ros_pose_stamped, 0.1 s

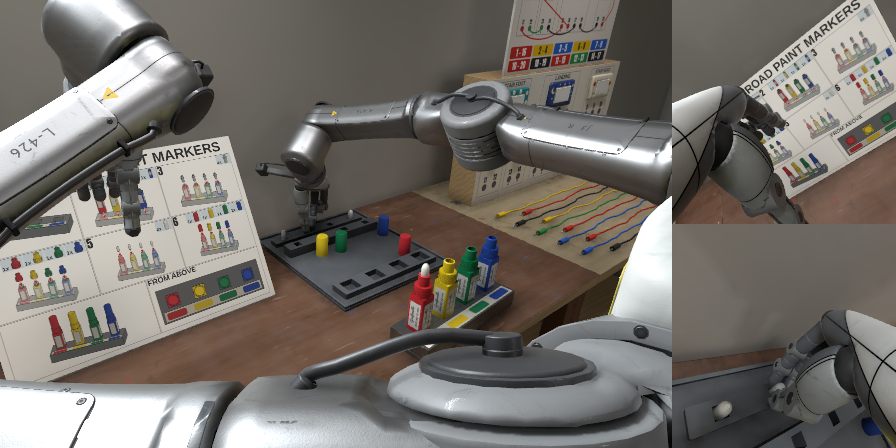R 866 -206 34, 1 0 -100, 70 -72 0, 4, tips 17 39 135, 26 60 136, 7 60 135, -11 43 71. L 635 229 274, 0 0 -100, -100 0 0, 104, tips 9 10 133, 25 -112 135, 7 -113 135, -11 -113 131. Base. Camera 41 371 530, 70 -56 -44, -61 -79 3
right_pose: {position: {x: 0.8664, y: -0.2064, z: 0.0336}, orientation: {x: 0.927, y: 0.376, z: 0.002, w: 0.002}}
right_gripper: {position: 0.0044}
right_thumb: {thumb_x: 0.0166, thumb_y: 0.0390, thumb_z: 0.1347}
right_index: {index_x: 0.0260, index_y: 0.0595, index_z: 0.1356}
right_middle: {middle_x: 0.0070, middle_y: 0.0597, middle_z: 0.1350}
right_ring: {ring_x: -0.0108, ring_y: 0.0435, ring_z: 0.0712}
left_pose: {position: {x: 0.6350, y: 0.2286, z: 0.2739}, orientation: {x: 0.707, y: -0.707, z: -0.001, w: 0.001}}
left_gripper: {position: 0.1037}
left_thumb: {thumb_x: 0.0088, thumb_y: 0.0099, thumb_z: 0.1331}
left_index: {index_x: 0.0249, index_y: -0.1125, index_z: 0.1348}
left_middle: {middle_x: 0.0065, middle_y: -0.1126, middle_z: 0.1353}
left_ring: {ring_x: -0.0114, ring_y: -0.1133, ring_z: 0.1313}
base: {forward: 0.0000, left: 0.0000, turn_left: 0.000}

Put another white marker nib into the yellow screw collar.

right_pose: {position: {x: 0.8661, y: -0.2063, z: 0.0345}, orientation: {x: 0.927, y: 0.376, z: 0.002, w: 0.001}}
right_gripper: {position: 0.0002}
right_thumb: {thumb_x: 0.0180, thumb_y: 0.0517, thumb_z: 0.1316}
right_index: {index_x: 0.0250, index_y: 0.0563, index_z: 0.1347}
right_middle: {middle_x: 0.0070, middle_y: 0.0557, middle_z: 0.1337}
right_ring: {ring_x: -0.0108, ring_y: 0.0435, ring_z: 0.0687}
left_pose: {position: {x: 0.6350, y: 0.2285, z: 0.2739}, orientation: {x: 0.707, y: -0.707, z: -0.001, w: 0.000}}
base: {forward: 0.0001, left: 0.0001, turn_left: 0.000}
